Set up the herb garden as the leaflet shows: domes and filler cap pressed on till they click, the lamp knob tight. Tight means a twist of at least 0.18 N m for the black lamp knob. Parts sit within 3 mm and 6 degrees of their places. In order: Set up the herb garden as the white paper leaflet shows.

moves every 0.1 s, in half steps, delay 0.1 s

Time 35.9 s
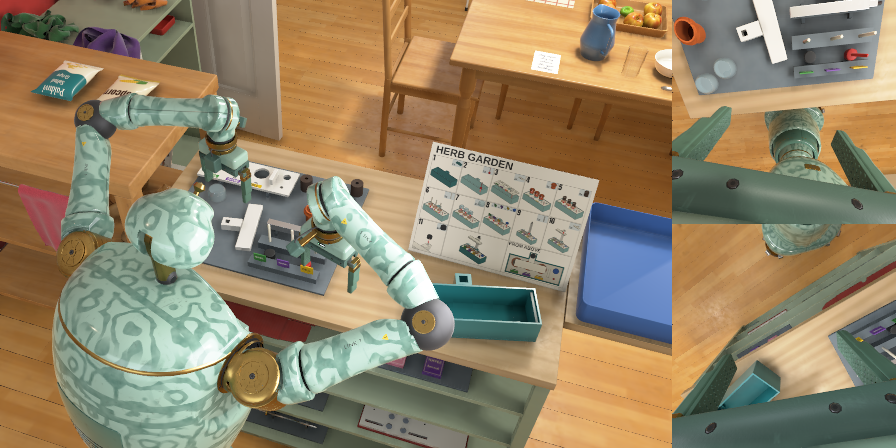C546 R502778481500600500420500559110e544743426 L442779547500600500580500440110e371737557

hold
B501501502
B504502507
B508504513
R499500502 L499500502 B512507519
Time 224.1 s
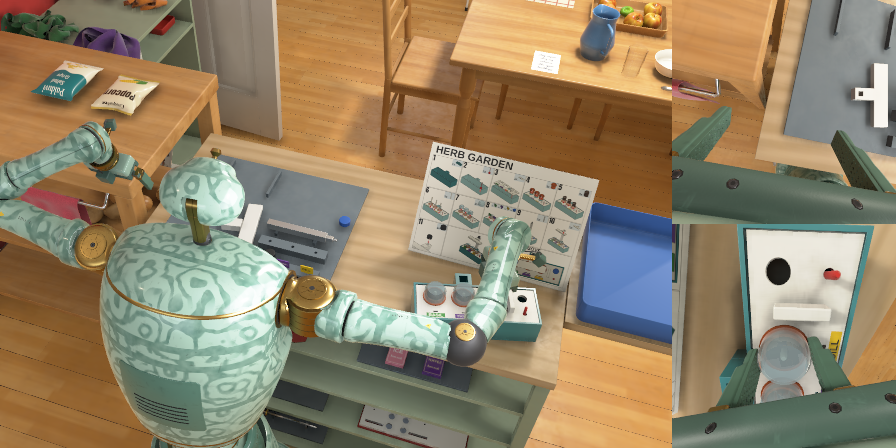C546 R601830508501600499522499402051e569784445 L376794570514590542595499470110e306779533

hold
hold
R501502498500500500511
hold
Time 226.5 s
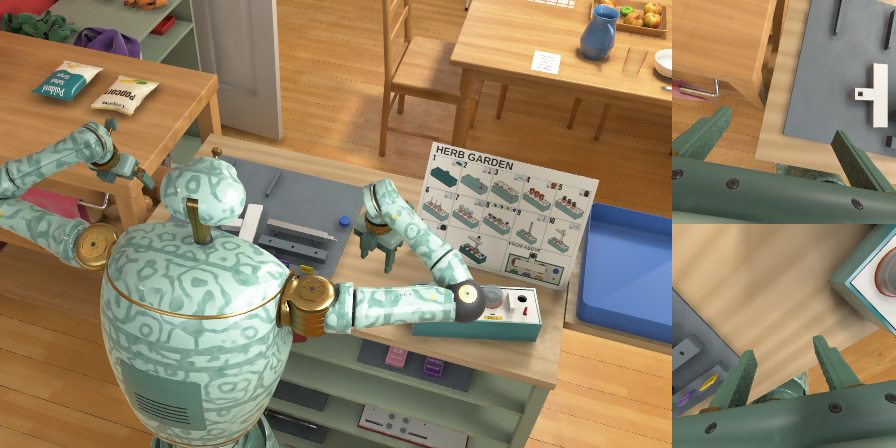C546 R528820527501600500578499438062e572783470 L376794570514590542595499470110e306779533

R396524525499472502500
R393524526501472503500
R394526524501472503500
R397530523499472502500
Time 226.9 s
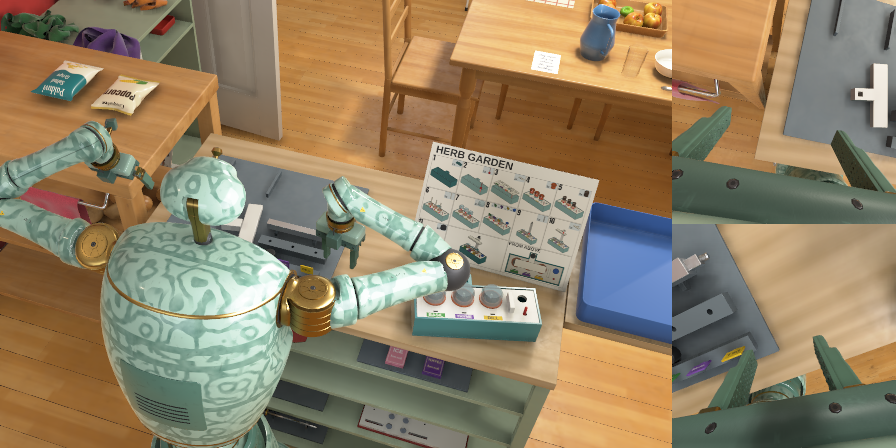C546 R506825533501600500589499455062e567786494 L376794570514590542595499470110e306779533

R414534520499478502500
R439536514501484503500
R465530508501490503500
R483518503
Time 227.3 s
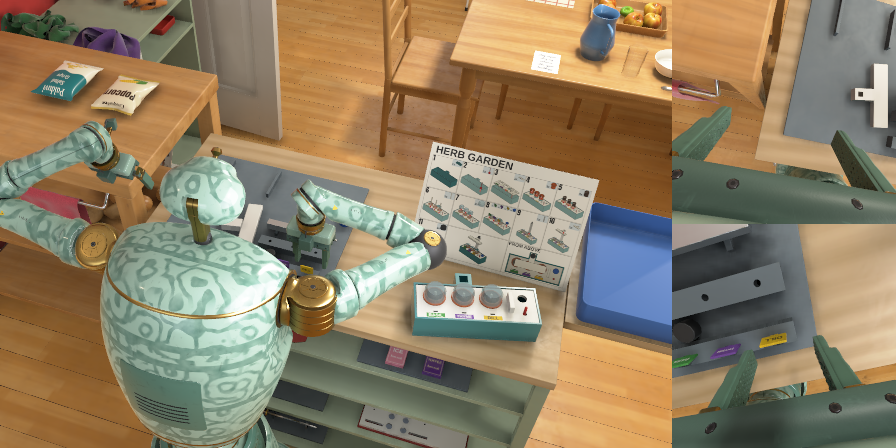C546 R490832537500600500595500469062e557790512 L376794570514590542595499470110e306779533

hold
hold
hold
R495504502503500499485
R491512505
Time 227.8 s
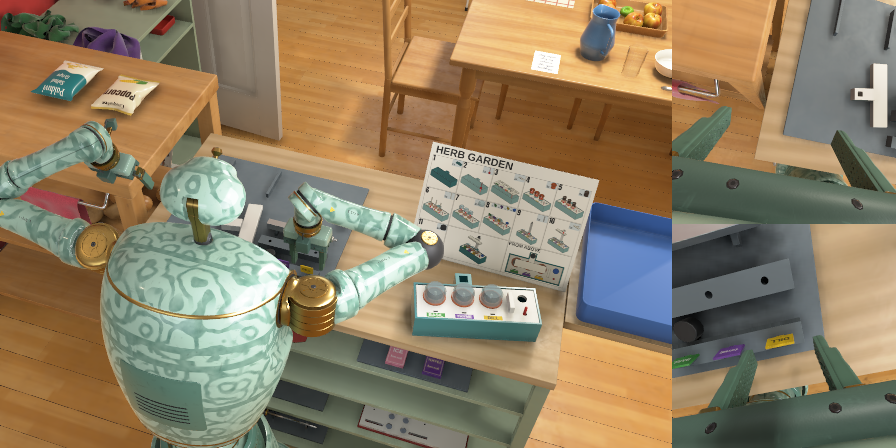C546 R489834537500600500595500470062e556792514 L376794570514590542595499470110e306779533

R494520504
R499528502
R500528500
R501524498
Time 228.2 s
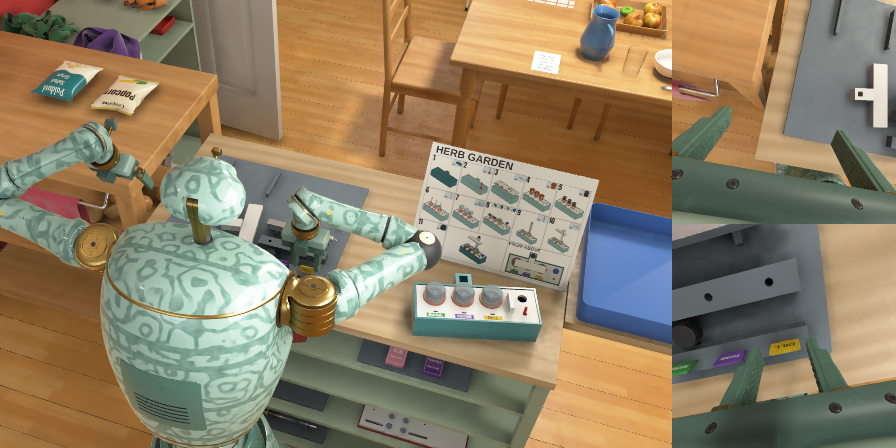C546 R488838538500600501595500470047e555794514 L376794570514590542595499470110e306779533

R501514498
R500506500
hold
hold
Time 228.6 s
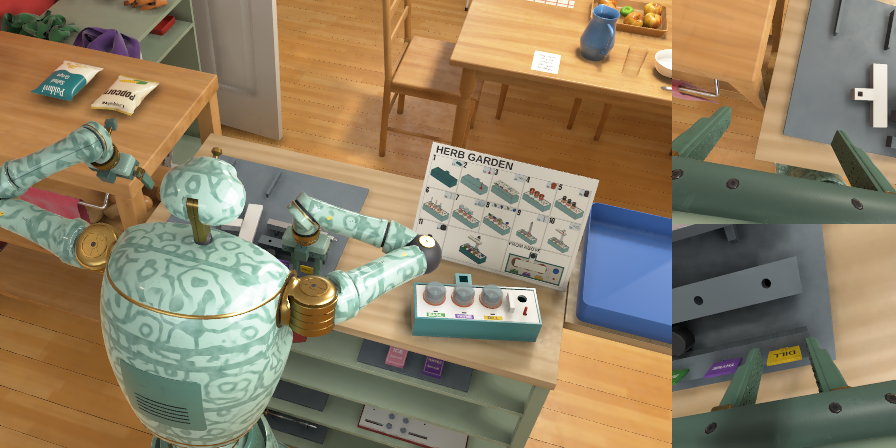C546 R488842538500600501595500470047e555796514 L376794570514590542595499470110e306779533

hold
R499500497502500501480
hold
hold
R500498500
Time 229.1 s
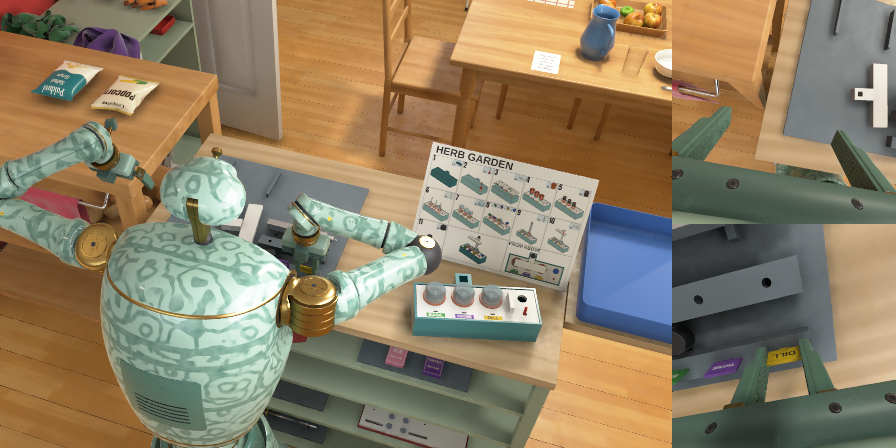C546 R488842538500600501595501470033e555797514 L376794570514590542595499470110e306779533

R500482500
R501452498500500500493
R517434492500498500500
R549434481498496499500
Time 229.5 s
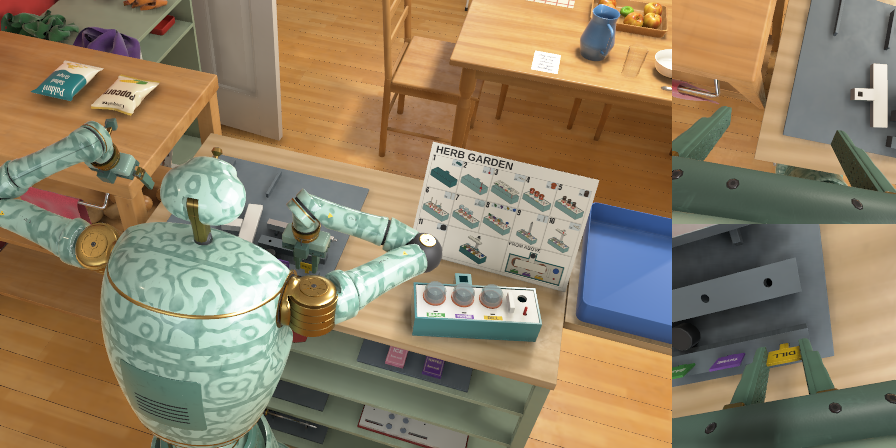C546 R488837538500600502595501470033e555794514 L376794570514590542595499470110e306779533

R577446472498494499500
R593458466498494499500
R598468464498494499500
R598472464500494500500
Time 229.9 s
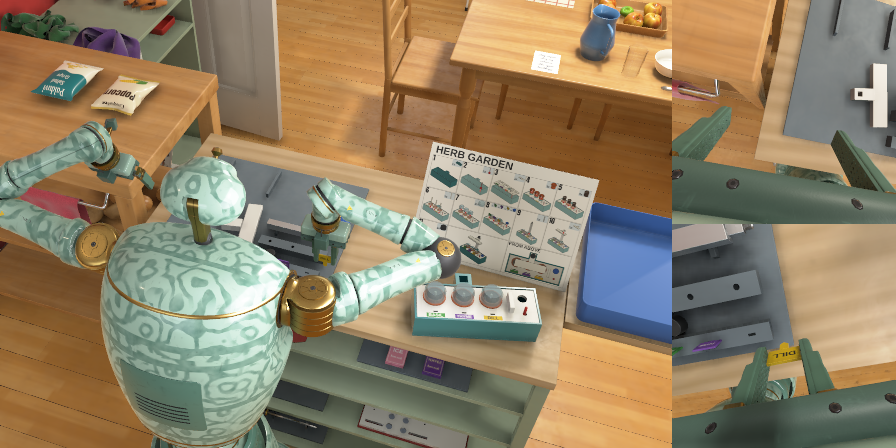C546 R502825533500600501596501473033e565785499 L376794570514590542595499470110e306779533

R598474464500494500500
R598474464498494499500
R598474464498492499500
R600474464499492497500
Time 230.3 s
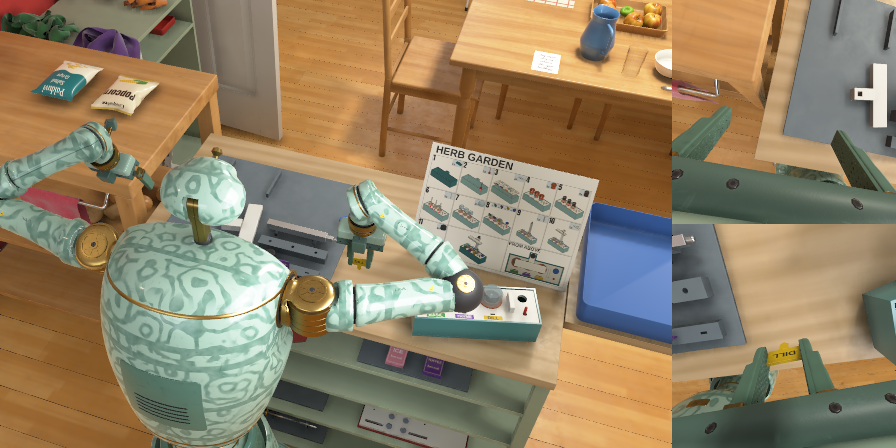C546 R523819525499600501598501478033e572782473 L376794570514590542595499470110e306779533

R600474464499494497500
R600474464498494499500
R600474464498494499500
R600476464499494497500
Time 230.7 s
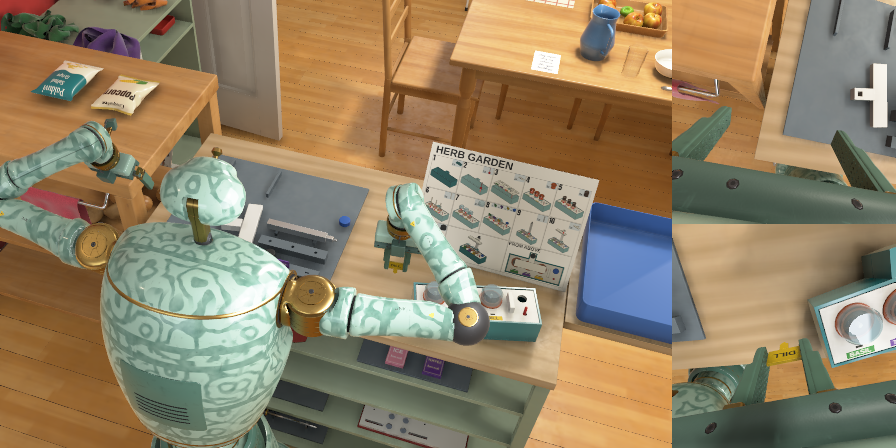C546 R545813517499600501599501483033e571781453 L376794570514590542595499470110e306779533

R600484464501494498500
R603494464500494500500
R604498464499492497500e491508467
R604500464499492497500e492504479
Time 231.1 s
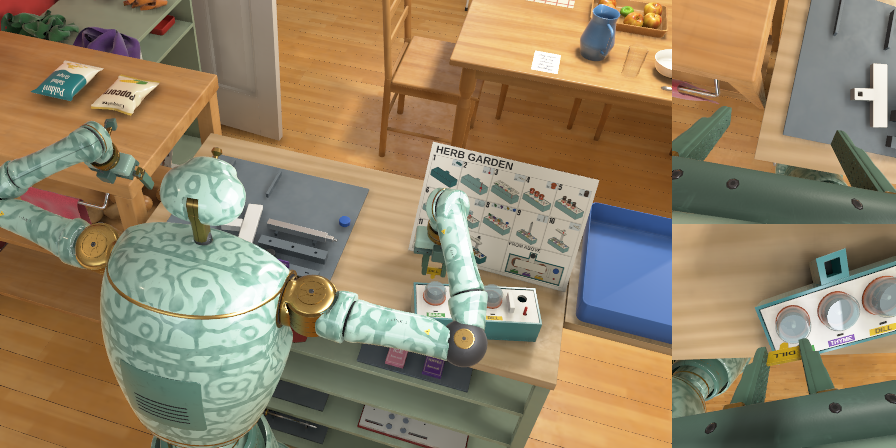C546 R566810509499600501599502488033e568782442 L376794570514590542595499470110e306779533

R604504464499494497500e492494483
R605508463499494497500e491482485
R595522466499494497500e494484489
R581544473499496497500e497496492
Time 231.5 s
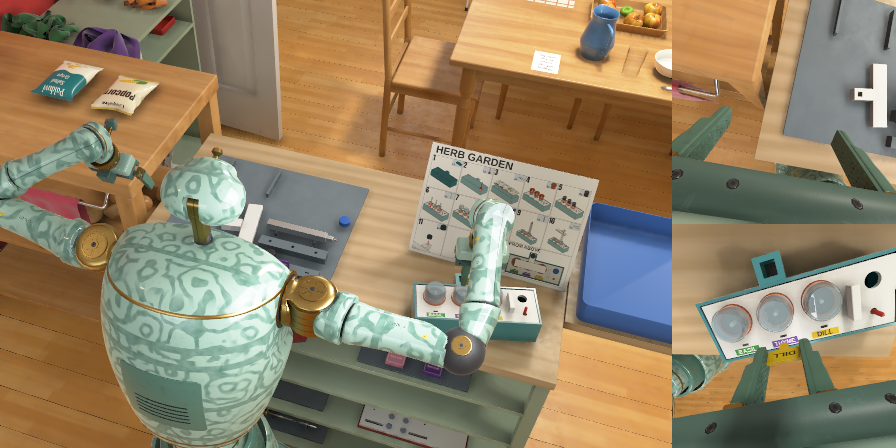C546 R589810501499600500600501493033e566781438 L376794570514590542595499470110e306779533

R557554482499498497500
R529552489
R509540495
R500526500
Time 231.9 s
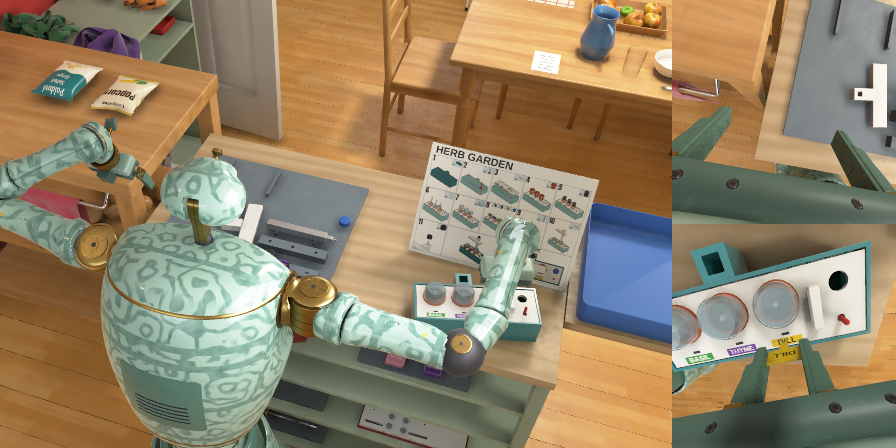C546 R601820497499600499600501495033e566781437 L376794570514590542595499470110e306779533

R498514499
R500506500
R501504498
hold
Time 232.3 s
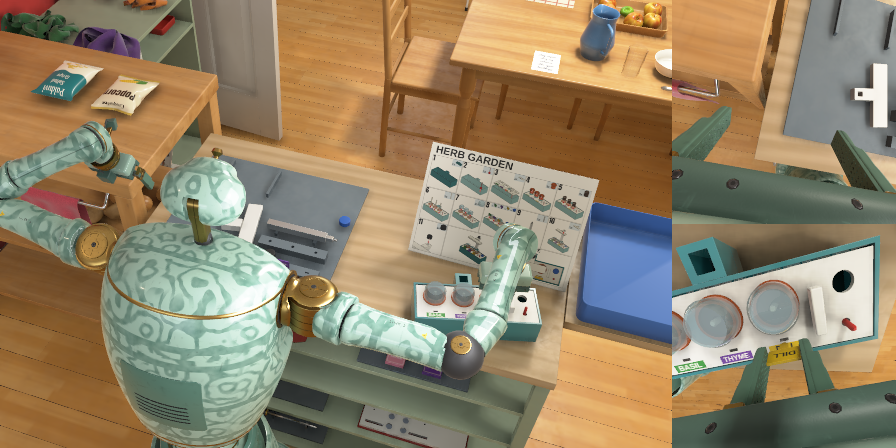C546 R601824497500600499600500495033e565781436 L376794570514590542595499470110e306779533

hold
hold
R500502500514498498500
R498506499528498497500
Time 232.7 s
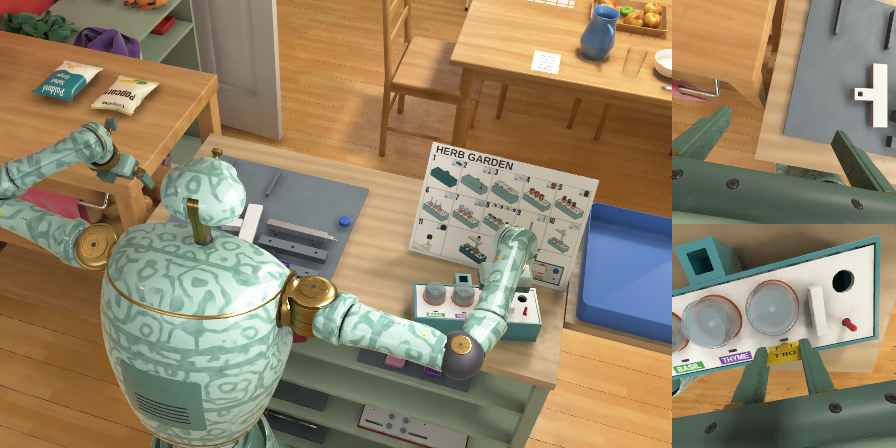C546 R601825497500600500600500496033e565781436 L376794570514590542595499470110e306779533

R497508497523500497500
R498506499509500500500
R500504500
R499502497
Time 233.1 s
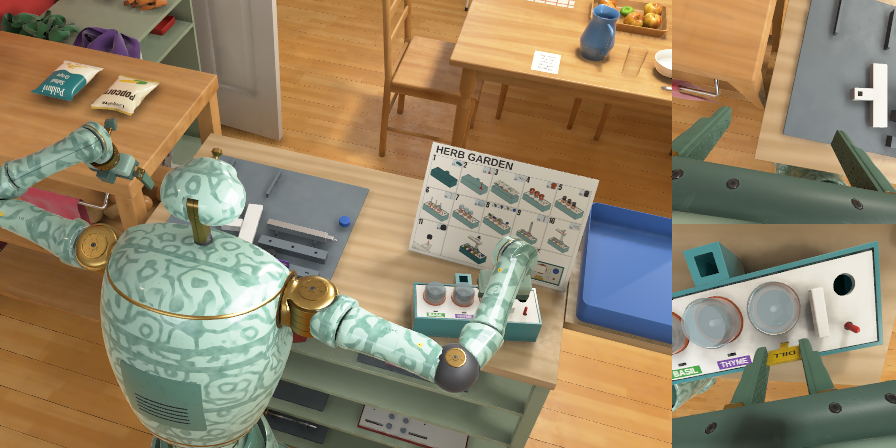C546 R600826497501599513600499496033e562782429 L376794570514590542595499470110e306779533

R501500494
R500500496
R498500499494500499500
R499502502488500501500
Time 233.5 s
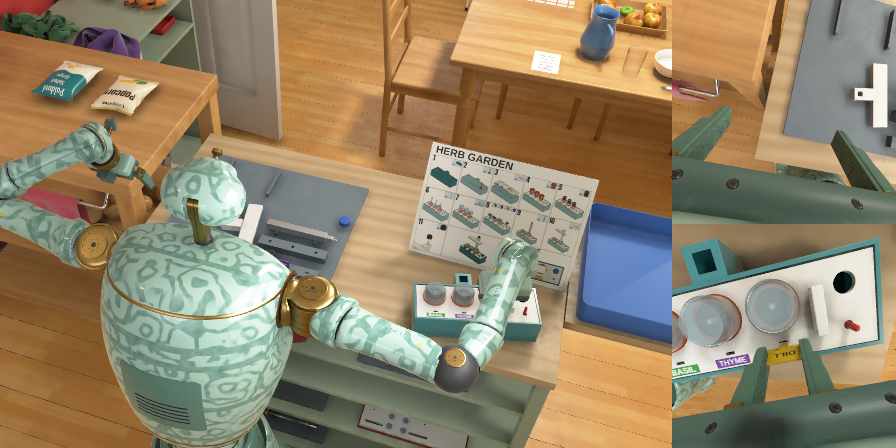C546 R600827496501599512600499496033e562782429 L376794570514590542595499470110e306779533

R500504504482500501500
R500506504480500500500
R500506504487500500500
hold
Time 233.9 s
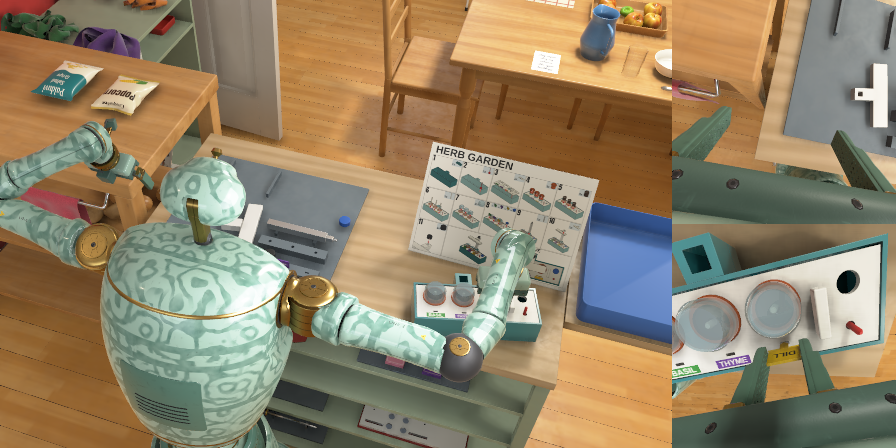C546 R600827497501600500600499496033e565781434 L376794570514590542595499470110e306779533

hold
hold
R500510500
R500522500
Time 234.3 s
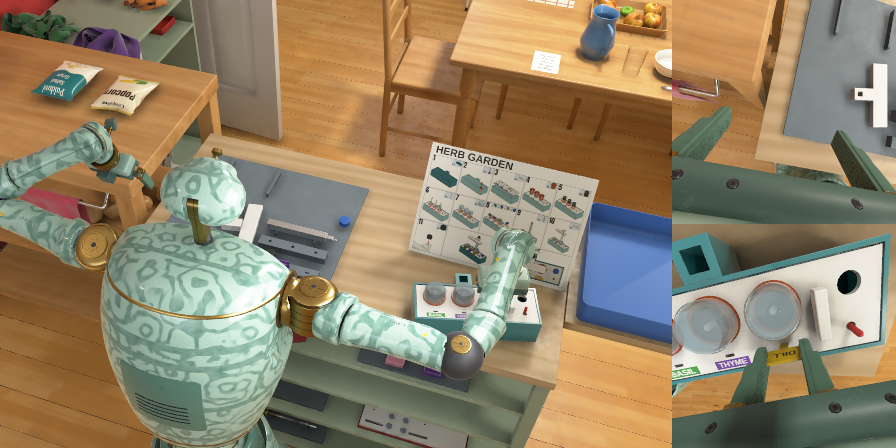C546 R600828497501600499600499496033e565781435 L376794570514590542595499470110e306779533

R501516498
R499504497
R498500499
hold
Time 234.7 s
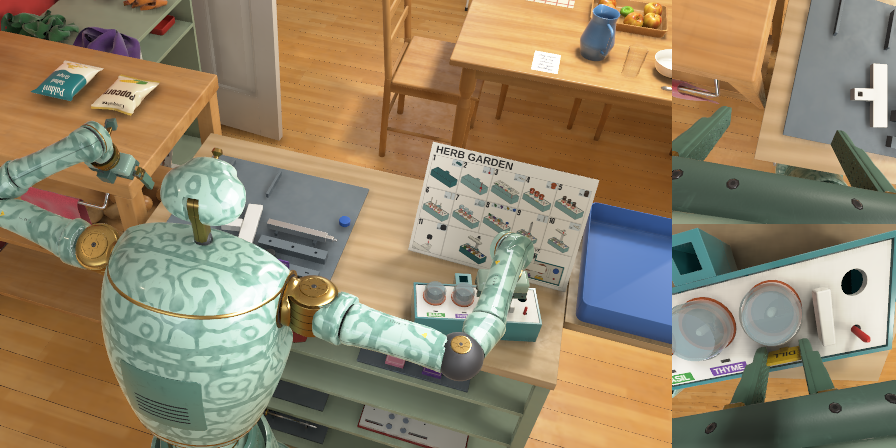C546 R600831497501600499600499496033e565781435 L376794570514590542595499470110e306779533

hold
hold
R500498500500500500510
hold
hold
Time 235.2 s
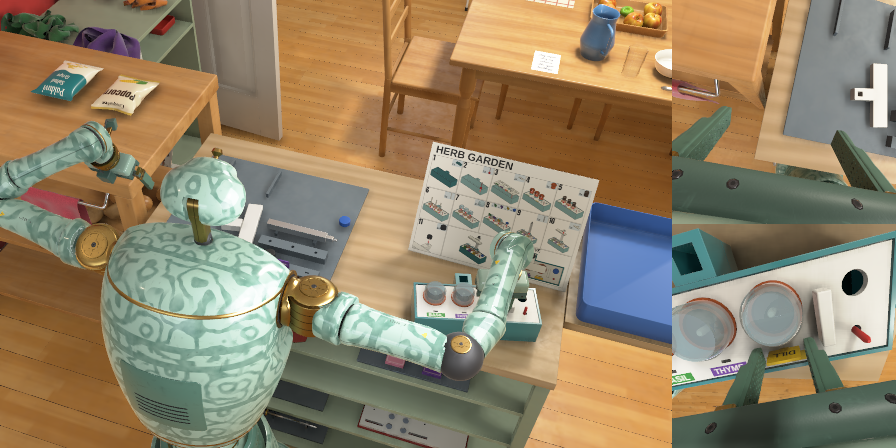C546 R600831497501600499600499496043e565781435 L376794570514590542595499470110e306779533

hold
R499484497
R499454497
R486436502
R461434513500502500500e502500505
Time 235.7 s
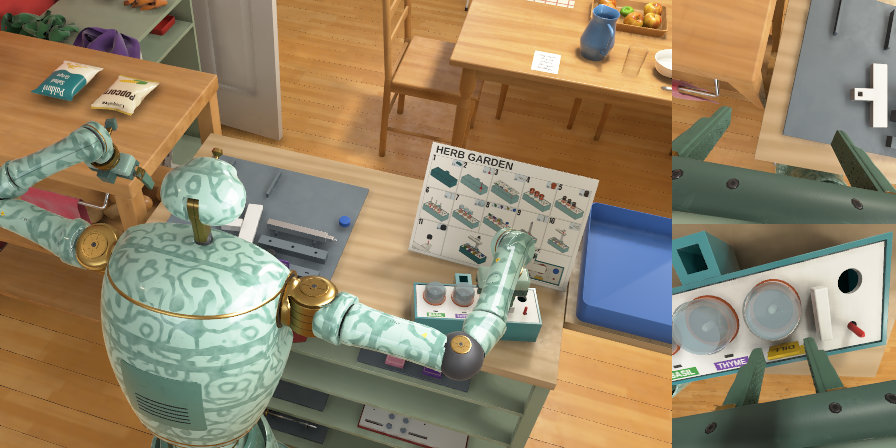C546 R601826497501600499600499496043e565781435 L376794570514590542595499470110e306779533

R437448522500504500500e505506509
R416470530500504500500
R402488532499506502500
R399496533499506502500
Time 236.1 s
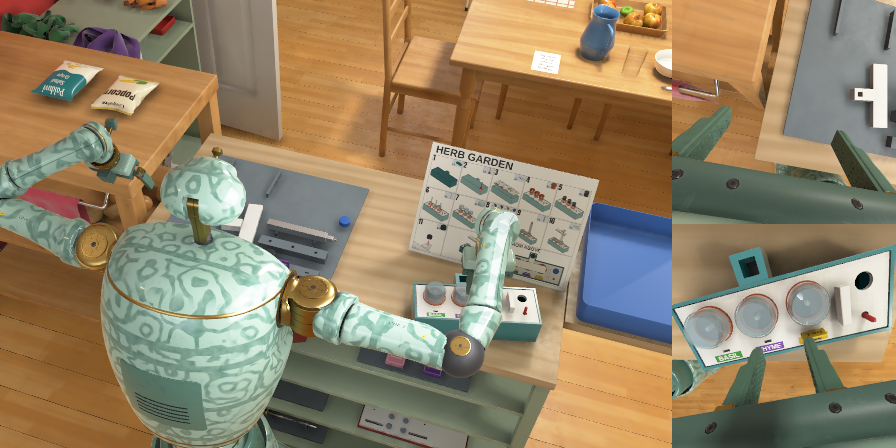C546 R588815502501600499600499494043e566781436 L376794570514590542595499470110e306779533

R401500534499506502500
R399500533499506502500
R397500532499506502500
R399500533499506502500
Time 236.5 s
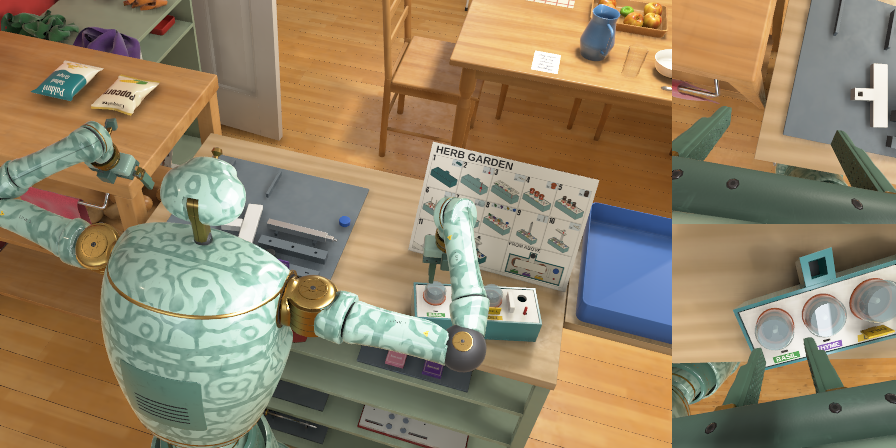C546 R567815509501600499599499489043e567782441 L376794570514590542595499470110e306779533

R399504533501506503500
R398510535502506501500
R399516533500506500500
R401518534499506502500
